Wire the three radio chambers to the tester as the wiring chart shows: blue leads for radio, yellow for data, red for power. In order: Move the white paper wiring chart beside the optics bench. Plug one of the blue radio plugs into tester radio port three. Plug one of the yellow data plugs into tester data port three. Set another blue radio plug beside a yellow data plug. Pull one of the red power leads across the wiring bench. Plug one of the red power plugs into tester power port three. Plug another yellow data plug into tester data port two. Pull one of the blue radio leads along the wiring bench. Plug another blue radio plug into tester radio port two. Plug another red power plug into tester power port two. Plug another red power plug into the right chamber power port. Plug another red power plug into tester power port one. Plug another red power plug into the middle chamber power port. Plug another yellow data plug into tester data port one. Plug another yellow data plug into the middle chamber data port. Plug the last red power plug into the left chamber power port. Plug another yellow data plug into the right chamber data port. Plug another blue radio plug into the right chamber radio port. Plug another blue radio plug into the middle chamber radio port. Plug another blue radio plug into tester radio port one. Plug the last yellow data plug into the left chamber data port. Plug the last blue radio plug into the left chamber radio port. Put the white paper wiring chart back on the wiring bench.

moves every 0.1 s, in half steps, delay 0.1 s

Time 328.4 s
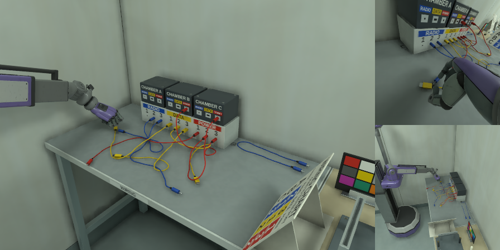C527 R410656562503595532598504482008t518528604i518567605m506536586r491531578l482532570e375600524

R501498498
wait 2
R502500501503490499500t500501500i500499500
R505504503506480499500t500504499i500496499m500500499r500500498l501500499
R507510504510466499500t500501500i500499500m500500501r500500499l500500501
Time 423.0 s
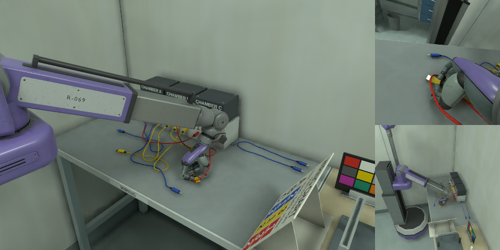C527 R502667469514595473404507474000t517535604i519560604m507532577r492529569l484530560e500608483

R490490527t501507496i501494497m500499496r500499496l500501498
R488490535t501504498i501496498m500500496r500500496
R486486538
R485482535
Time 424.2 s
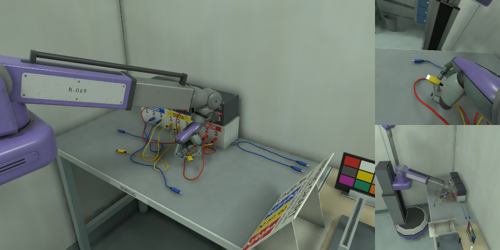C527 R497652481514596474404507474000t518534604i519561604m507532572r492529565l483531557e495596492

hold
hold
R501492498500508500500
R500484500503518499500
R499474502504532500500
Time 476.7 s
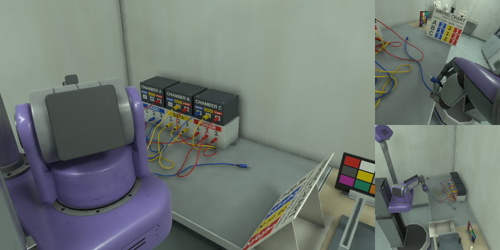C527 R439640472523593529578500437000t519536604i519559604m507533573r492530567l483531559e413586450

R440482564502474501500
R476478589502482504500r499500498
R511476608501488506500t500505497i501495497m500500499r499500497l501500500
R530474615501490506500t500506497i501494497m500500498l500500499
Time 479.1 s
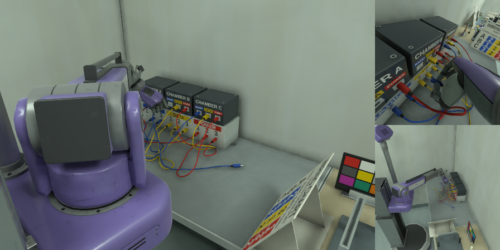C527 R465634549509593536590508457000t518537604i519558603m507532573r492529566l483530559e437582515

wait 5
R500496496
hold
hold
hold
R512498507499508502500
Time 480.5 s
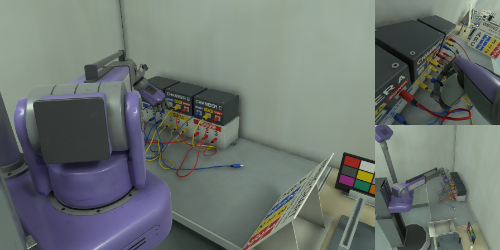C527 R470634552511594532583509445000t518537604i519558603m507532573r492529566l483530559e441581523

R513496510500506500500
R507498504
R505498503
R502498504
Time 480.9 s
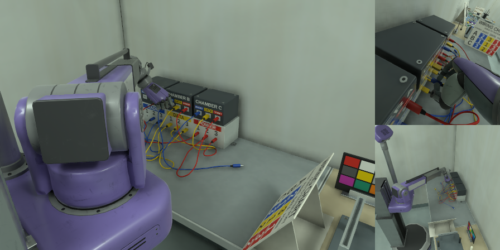C527 R472634554512594532582509443000t518537604i519558603m507532573r492529566l483530559e443581526

hold
R501498498
hold
hold
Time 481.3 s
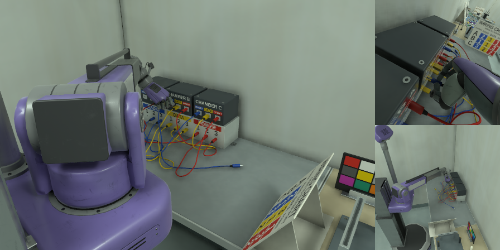C527 R472634554512594532582509443000t518537604i519558603m507532573r492529566l483530559e443581526

R500496500
R502496501
R503496502
hold
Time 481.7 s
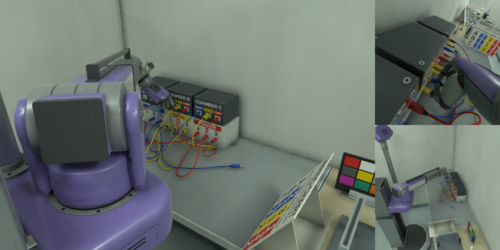C527 R472634555512594532582509443000t518537604i519558603m507532573r492529566l483530559e443581527

hold
R501498498
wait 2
Rt500506497i501495498m500500499r499500498
R499496497m500500498l501500500
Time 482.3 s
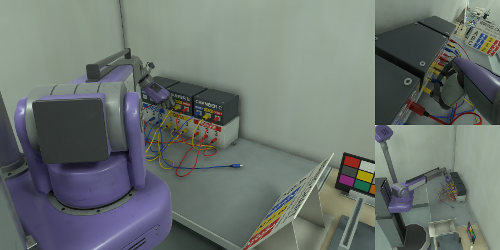C527 R472634555512594532582509443000t518537604i519558603m507532573r492529566l483530559e443581527

Rr500500497l501500499
R500496500m500500498r500500497
R502498501
hold
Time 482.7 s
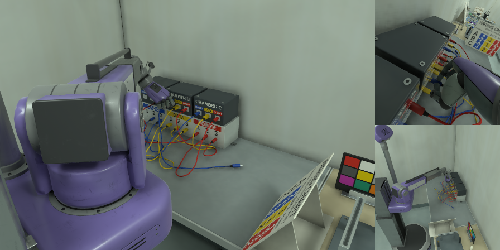C527 R472634555512594532582509443000t518537604i519558603m507532571r492529564l483530557e443581527

R502498501
R503498502
hold
Rt501507496m500500499
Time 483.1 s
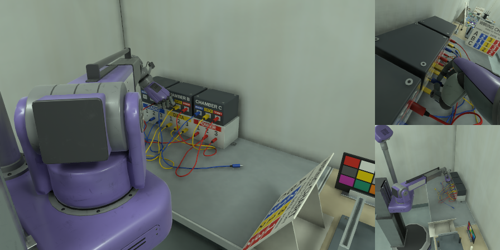C527 R473634555512594532582509443000t518537604i519558603m507532571r492529564l483530557e444581528

Rt501508495i501493497
Rt501509494i501492496
Rt502511493i502491495
Rt502512492i502490494
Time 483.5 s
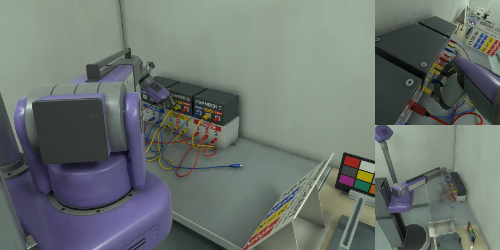C527 R473634555512594532582509443000t518537604i519558604m507532570r492529564l483530557e444581528

Rt502513491i502489493
hold
Rt501512492i501490494l500501500
Rt501513491i498489493
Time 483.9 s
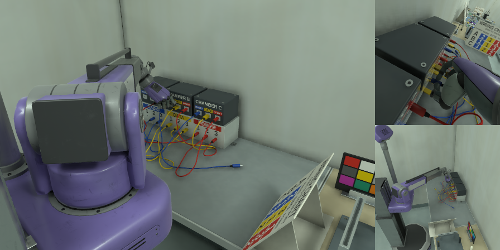C527 R473634555512594532582509443000t518537604i523557603m507532570r492529564l483530557e444581527

hold
Rt502513491
hold
Rt501507497i498495498l501500500
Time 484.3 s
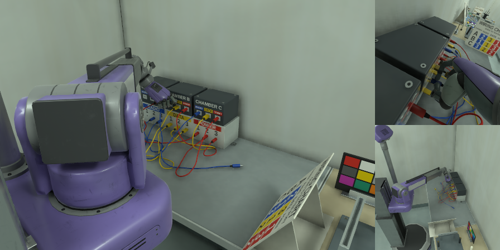C527 R473634556512594532582509443000t518543601i523552600m507532570r492529564l482531557e444581528

Rt501508496i498495497
R502498497504502498500t501507496i498495497m500500501l501500501
R502500497514508490500t501500501i497501500m500501506r499500503l501500505
R501500498520512487500t500492502i497508503m499501512r499501511l500501510
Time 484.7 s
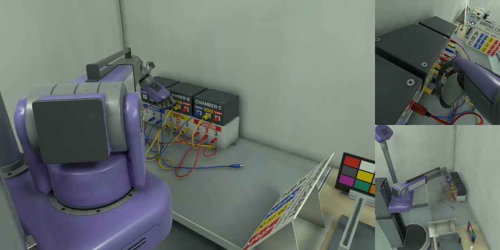C527 R473634556513593533581509443000t517543601i521552601m507532570r492529564l483531557e443581527

R499498497515508491500t500489503i498512504m499502510r499501508l500500509
R499500497t500491500i498510503
R498508496t500493501i499507501m500501503r500501503l500501502
R496512495i499502500m500501503r500501503l500501502
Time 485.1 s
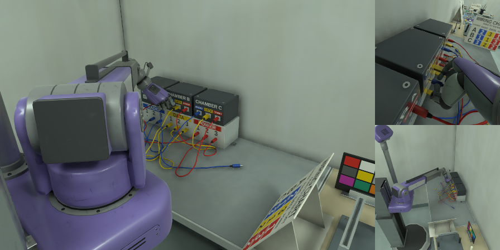C527 R473634556520590540579509440001t517533603i518564605m506534582r491530574l482531566e441583525

R495508492t500498501m500501503r500501503l500501502
Rm500501503r500501502l500501504
Rm500501503
Rt500501500i500499500m500501502r500500501
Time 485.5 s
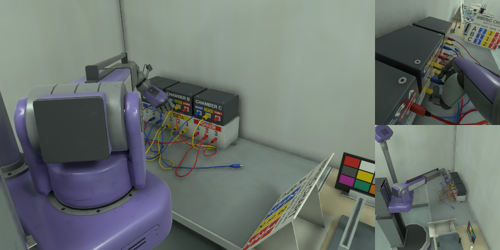C527 R472636555520590540579509440005t517530604i518565605m506535586r491532578l482532570e440585524

Rt500505500i500496500
hold
Ri501495499
Ri501495499
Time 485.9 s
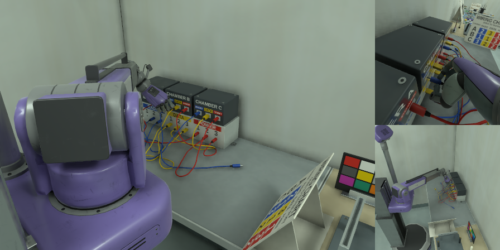C527 R472636555520590540579509440000t517535604i519561605m506536587r491532578l482532570e440585524

Rt500501500i501495499
Rt501501498i501496498m500500499r500499499
Rt501508494i501492494m500499496r500499496l501499497
Rt502514491i503487491m500498496
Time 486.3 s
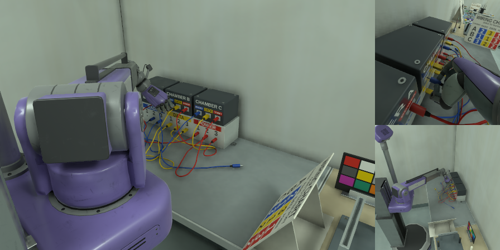C527 R472636555520590540579509440000t518535603i519558603m506536585r491531577l482532569e440585524

Rm500498496r500499496l502499496
Rt501515492i503486491m500498496r500499496l502500496
R501496498m500498496r500499496l502500496
Rm500499496r500499496l501499496
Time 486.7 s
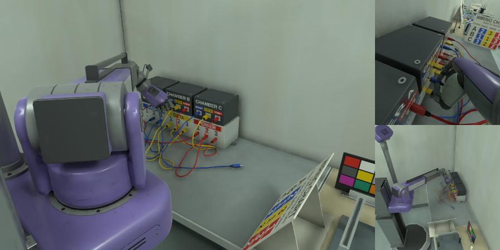C527 R472635555520590540579509440000t518537603i519558603m507533580r492530573l484531564e440584524

R501496498t502515491m500499496r500499496l500499496
Rm500499496r500499496l500499496
Rm500499496r500499496
Rm500499496r500499496l500501498
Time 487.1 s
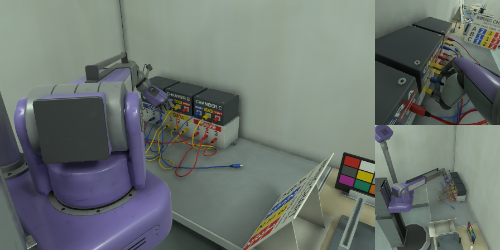C527 R472635555520590540579509440000t517537604i519558603m507532575r492529568l483530559e440584524

hold
Rm500500497r500500497
R503496499
R506496501
R509498505m500501499r500501497l501500500
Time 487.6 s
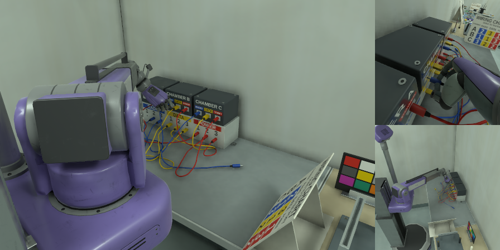C527 R473635555520590540579509440000t517537604i519558603m507532571r492528566l483531557e441584525

R508498510
R510500511
R509500512
R512500515
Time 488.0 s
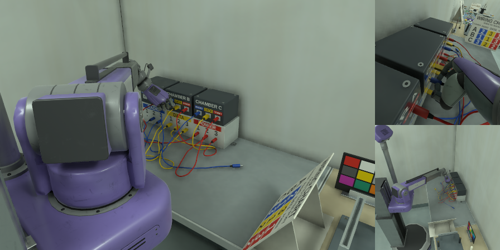C527 R474635556520590540579509439000t516537604i519558603m507532570r492529564l483531556e442584526

R512500515
hold
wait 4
R503500502t503509495i502491495r500500499
R500500500t500502499i500498499r500500499
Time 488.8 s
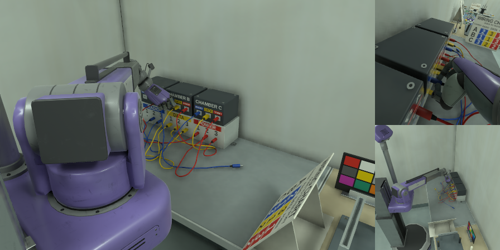C527 R474635557520589540579509439000t516537603i519558603m507532570r492529564l483531556e442584527

R501500498t500499500i499500500r499500500
R501498498i499500500r499500500
R500494496t500499500i500501500r500500499
R499490494t500499500r500500499
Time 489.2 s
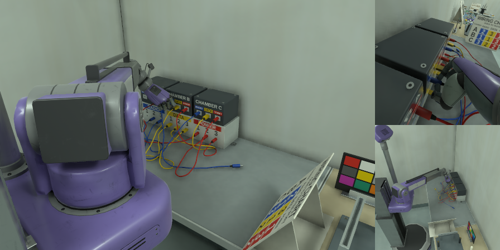C527 R474635557520589540579509440000t516536604i519560604m507532570r492529565l483531556e442584526

R494474487t500496500i500503500
R492460479t500497499i500502500m500500503r500500502l500500502
R497456467500502500500t500495501i499504501m500502505r500500503
R509460459t501496500i499505501m500502510r500500503l499500508
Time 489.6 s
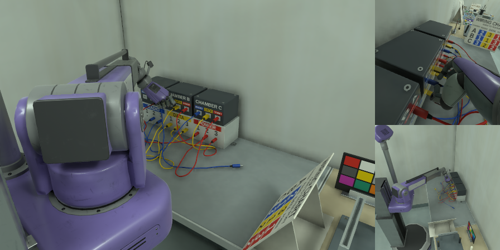C527 R473630555520590540579509440001t516532604i519563604m507533572r492529566l483531557e441579523

R530466441500504500500m500500508r499502506l499500505
R551468426497506501500m500501505r499502506l500501508
R566472416497506501500m500501503r499502505l500501505
R573476416497506501500m500501503r500501503l500501504
